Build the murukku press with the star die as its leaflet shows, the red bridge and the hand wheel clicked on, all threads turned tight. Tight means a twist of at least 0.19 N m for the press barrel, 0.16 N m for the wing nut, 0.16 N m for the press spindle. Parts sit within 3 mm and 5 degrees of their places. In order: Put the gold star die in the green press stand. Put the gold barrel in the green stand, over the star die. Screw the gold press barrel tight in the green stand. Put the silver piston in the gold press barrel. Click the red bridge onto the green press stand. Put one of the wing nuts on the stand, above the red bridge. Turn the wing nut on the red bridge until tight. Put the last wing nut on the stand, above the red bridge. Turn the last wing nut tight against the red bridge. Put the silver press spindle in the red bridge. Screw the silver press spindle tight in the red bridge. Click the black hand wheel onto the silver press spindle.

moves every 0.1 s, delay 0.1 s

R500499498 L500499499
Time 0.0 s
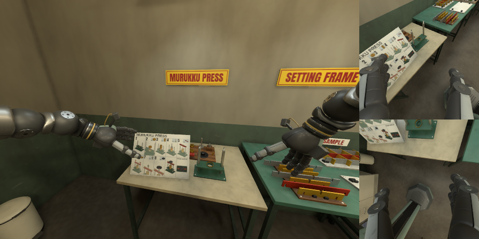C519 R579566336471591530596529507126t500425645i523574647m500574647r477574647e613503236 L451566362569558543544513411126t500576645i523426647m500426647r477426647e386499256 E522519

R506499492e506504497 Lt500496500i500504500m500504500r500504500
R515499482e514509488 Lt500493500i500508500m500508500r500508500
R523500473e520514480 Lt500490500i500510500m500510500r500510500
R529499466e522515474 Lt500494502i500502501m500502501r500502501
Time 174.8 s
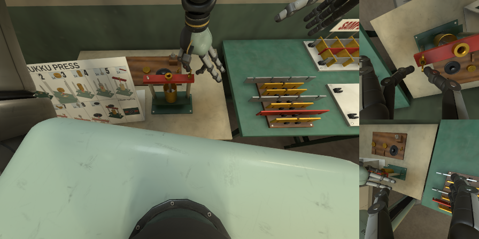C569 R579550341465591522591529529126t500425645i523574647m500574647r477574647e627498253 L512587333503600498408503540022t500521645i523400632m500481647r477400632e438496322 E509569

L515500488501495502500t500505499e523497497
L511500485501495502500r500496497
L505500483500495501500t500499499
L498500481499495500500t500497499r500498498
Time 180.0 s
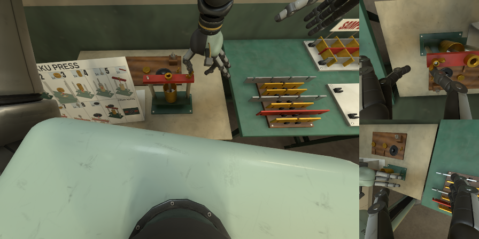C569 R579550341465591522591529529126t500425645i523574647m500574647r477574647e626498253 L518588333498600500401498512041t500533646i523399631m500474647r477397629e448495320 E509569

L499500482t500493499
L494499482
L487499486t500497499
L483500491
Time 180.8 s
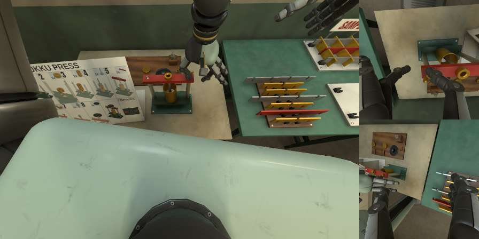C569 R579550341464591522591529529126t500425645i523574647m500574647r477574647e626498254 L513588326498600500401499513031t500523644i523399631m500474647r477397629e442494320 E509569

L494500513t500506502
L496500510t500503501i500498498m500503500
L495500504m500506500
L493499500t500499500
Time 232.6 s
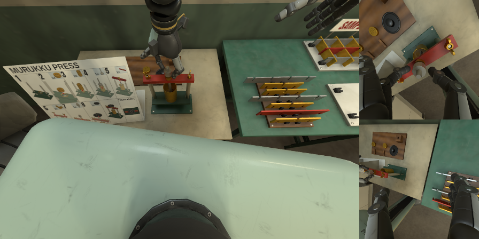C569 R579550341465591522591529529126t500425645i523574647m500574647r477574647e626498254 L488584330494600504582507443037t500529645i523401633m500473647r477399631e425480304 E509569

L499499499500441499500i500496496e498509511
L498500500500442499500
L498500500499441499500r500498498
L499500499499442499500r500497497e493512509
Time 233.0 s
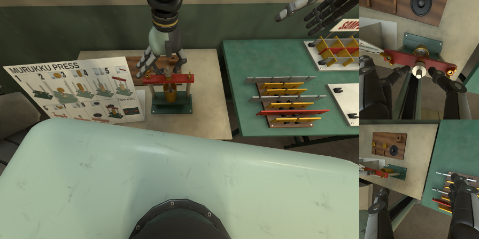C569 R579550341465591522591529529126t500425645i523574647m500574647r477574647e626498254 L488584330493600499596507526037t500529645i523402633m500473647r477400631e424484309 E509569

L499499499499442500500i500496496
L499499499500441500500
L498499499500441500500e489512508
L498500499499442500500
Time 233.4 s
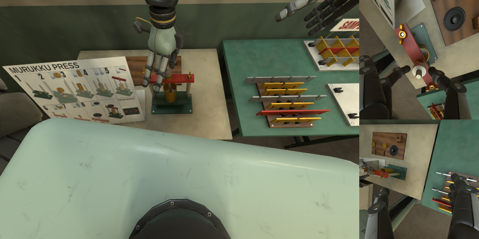C569 R579549341464591522591529529126t500425645i523574647m500574647r477574647e626498254 L488584330497600494542506591037t500529645i523402633m500473647r477400631e420489313 E509569

L499499500499442499500i500496496e488511505
L498500500500441499500
L498499499500441500500
L499500498499441500500e492509503
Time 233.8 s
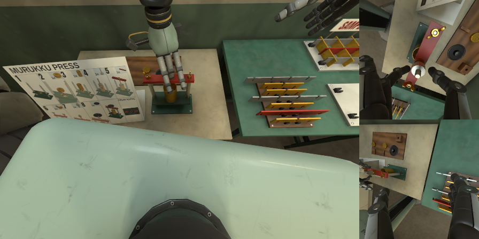C569 R579550341465591522591529529126t500425645i523574647m500574647r477574647e626498253 L488584330503600495457506590037t500529645i523403634m500473647r477400631e414494315 E509569

L499499498499442499500
L499499498499442499500i500496496
L499500499499441500500t500498500i500495495m500502500r500498498e497505503
L500500499500442500500t500495500m500505500e502496499
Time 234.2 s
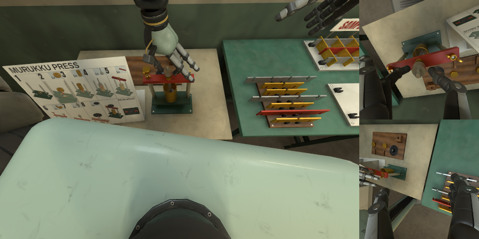C569 R579549341464591522591529529126t500425645i523574647m500574647r477574647e626498254 L488584330507600499403507525037t500529645i523403634m500473647r477400631e410498316 E509569

L500499498500441500500t500495500m500505500e504491496
L499499498499441499500t500495500m500505500e505495498
L499499499499446499500t500495500m500505500
L499499499500468500500t500495500m500502500
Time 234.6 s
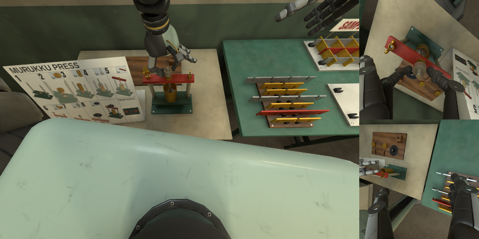C569 R579549341465591522591529529126t500425645i523574647m500574647r477574647e626498254 L488584330506600505419507442028t500524645i523402633m500478647r477400632e412496315 E509569

L499500499500494500500t500497499m500505498
L500500499500523500500t500493497i500498498m500512495r500500499e498499498
L499500499500545500500t500488496i500501501m500519493r500503502
L499500499501555500500t500487496i500504503m500519493r500505504e496498497
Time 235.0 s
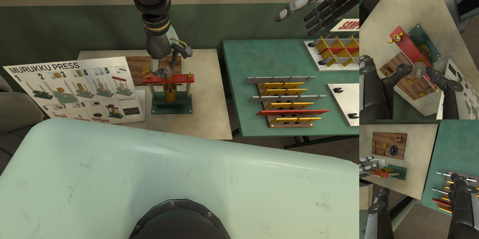C569 R579549341465591522591529529126t500425645i523574647m500574647r477574647e626498254 L488584330505600505428507431025t500523645i523403634m500480646r477401633e412496315 E509569

L499499499501558500500i500505504m500520493r500505503
L499499499501559500500t500488496i500505504r500503502
L499500499500559500500i500505503r500502501e504496498
L499500499500558500500i500503502
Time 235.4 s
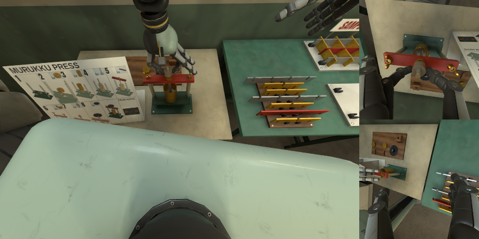C569 R579549341465591522591529529126t500425645i523574647m500574647r477574647e626498253 L488584330507600500401507508024t500522645i523408638m500480646r477411640e411495314 E509569

L499499499501558500500i500503502r500498499
L499500499501559500500i500504502
L499500499501559501500
L499500499501559501500
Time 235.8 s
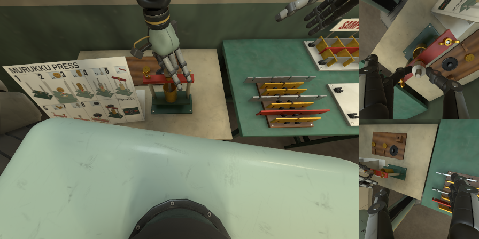C569 R579549341464591522591529529126t500425645i523574647m500574647r477574647e626498253 L488584330505600494442507581024t500522645i523412641m500480647r477413642e414493314 E509569

L498500499501558500500i500504502
L498500499501559500500e514488494
L498500499501558500500i500505502
L498500499501558500500
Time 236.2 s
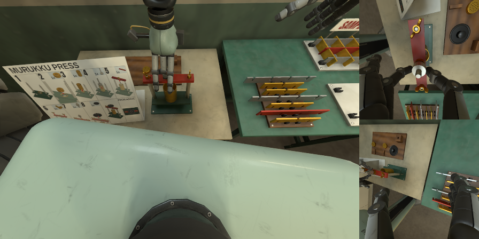C569 R579549341464591522591529529126t500425645i523574647m500574647r477574647e626498254 L488584330498600493526507596024t500522645i523417643m500480647r477412640e420488312 E509569

L498500499501559500500i500503501e513487491
L498500500501559500500
L498500500501558500500
L498500500501558500500e507489490
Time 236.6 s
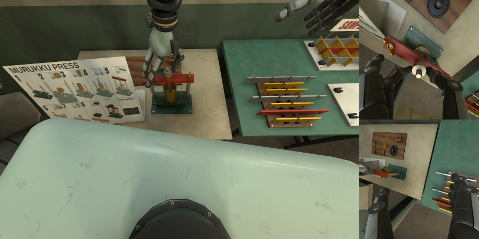C569 R579549341465591522591529529126t500425645i523574647m500574647r477574647e626498254 L488585330494600497591507541024t500522645i523421644m500480646r477412640e425483309 E509569

L498500500501559500500
L499500500501559500500
L499500500501558500500
L499500500501558499500
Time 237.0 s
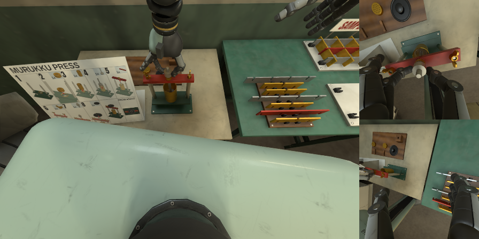C569 R579550341465591522591529529126t500425645i523574647m500574647r477574647e626498254 L488585330493600503590507457024t500522645i523421644m500480646r477412640e427479304 E509569

L499500500501558499500t500491497m500514495e491501498
L499500500501559500500t500497499m500505499
L500500500501555500500t500501500m500499500
L500499499501534500500
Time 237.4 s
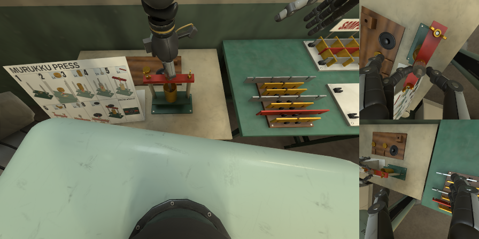C569 R579549341465591522591529529126t500425645i523574647m500574647r477574647e627498254 L488585330498600507524507403025t500523645i523421644m500480647r477412640e424478302 E509569

L499500499500513500500m500499500
L499500499t500501500
Lt500503500m500497500
Lt500506500i500492496m500494500r500495497
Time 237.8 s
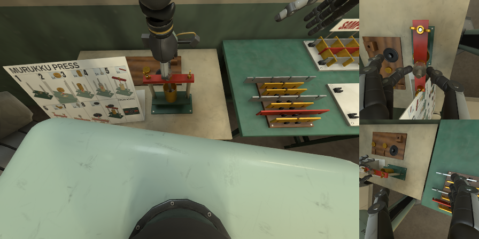C569 R579549341464591522591529529126t500425645i523574647m500574647r477574647e626498254 L488585330500600507493507400028t500524645i523421644m500478647r477412640e423478301 E509569

Li500484491m500495500r500494496
L499499499t500502500i500484490r500494496
L499499499500496500500i500486490r500494495
L499499499500476500500i500490493r500495496
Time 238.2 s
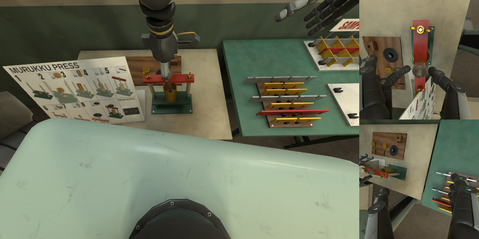C569 R579549341465591522591529529126t500425645i523574647m500574647r477574647e626498254 L488585330500600507494507400038t500529645i523408637m500473647r477407637e423478301 E509569

L499500499500455499500r500493494
L499500499500446499500i500497497r500494495e506505508
L499499500499444500500i500499499
L500499499499444500500i500499499r500498498
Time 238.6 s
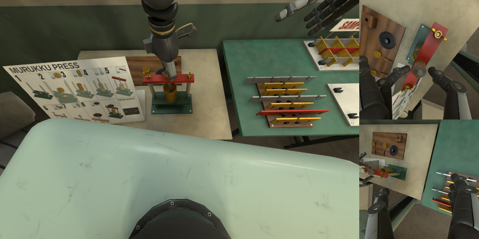C569 R579549341465591522591529529126t500425645i523574647m500574647r477574647e626498254 L488585330497600507547508412038t500529645i523399630m500473647r477400631e424479304 E509569

L500500499500443499500e504507509
L498500499500443500500
L498499500500444500500r500497497
L499499500500444499500
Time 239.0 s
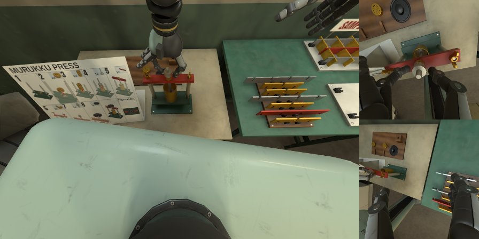C569 R579549341465591522591529529126t500425645i523574647m500574647r477574647e626498254 L488585330493600502597507477038t500529645i523398629m500473647r477400632e425482307 E509569

L499500500499443499500e495510509
L498500499499444500500
L499499499500444500500
L499499499500444500500r500497497
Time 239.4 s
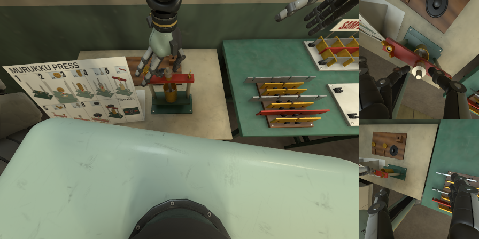C569 R579549341465591522591529529126t500425645i523574647m500574647r477574647e626498254 L488585330494600496582507557038t500529645i523398629m500473647r477399631e423486311 E509569

L498499500499444499500e489511507
L498500500499443499500
L499500499500444500500t500498500m500502500r500498498
L499500498500444500500t500495500m500506500e489511504
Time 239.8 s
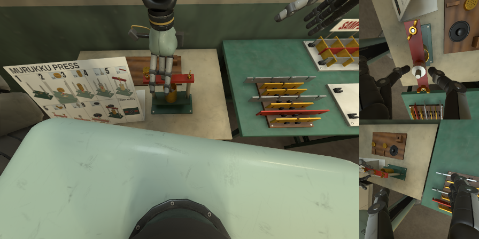C569 R579550341465591522591529529126t500425645i523574647m500574647r477574647e626498254 L488585330500600494512506599038t500529645i523398629m500473647r477399631e418492315 E509569

L499499499499444500500t500495500
L498499499499444499500t500495500m500506500
L499499499500448499500t500495500m500506500e491507502
L499500499500468500500t500495500m500501500
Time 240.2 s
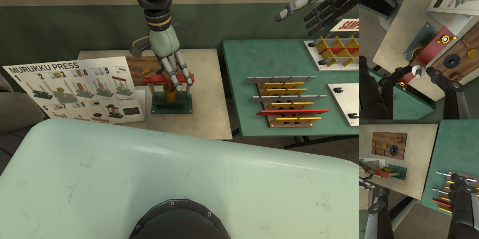C569 R579549341464591522591529529126t500425645i523574647m500574647r477574647e626498254 L488585330505600495434507575029t500524645i523398629m500478647r477400632e413497316 E509569

L499499499500488500500t500494498m500511496r500498498
L499499499500498500500t500481492i500505504m500531485r500501500
Lt500469484i500506505m500546470r500503502
L499499499500504500500t500467482i500506505m500549466r500505504
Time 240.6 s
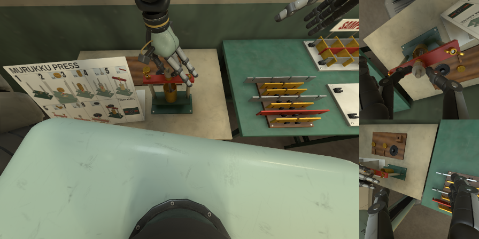C569 R579550341465591522591529529126t500425645i523574647m500574647r477574647e626498254 L488585330506600497415507553024t500522645i523399630m500479647r477402633e412497316 E509569

L499499499500523500500t500467481i500506505m500549466r500504503
L499499499500544500500t500467482i500507505r500503502
L499499499501554500500i500507505r500502501e511491497
L499499499501557500500i500507504r500501500
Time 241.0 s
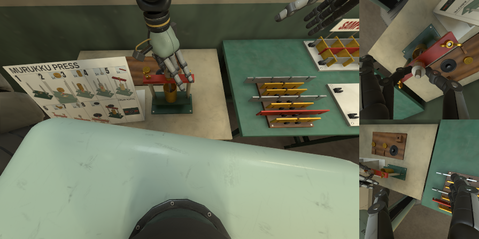C569 R579549341465591522591529529126t500425645i523574647m500574647r477574647e627498253 L488585330505600495437507578022t500520644i523406636m500480646r477410639e413497316 E509569

L499499498501557500500i500507504
L499499498501556501500i500507504e515488496
L499499498501557501500i500507504
L499499498501557500500i500507503e514487493
